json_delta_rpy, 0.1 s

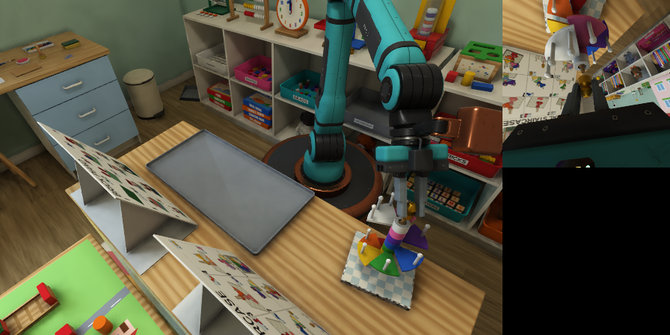R 679 -6 234, 64 -1 -77, 2 100 0, 21. Camera 1014 -282 688, -72 -3 -69, 1 100 -6

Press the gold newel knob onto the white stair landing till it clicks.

{"arm": {"position": {"x": 0.0, "y": 0.0, "z": -3.5}, "grip": 0.00}}
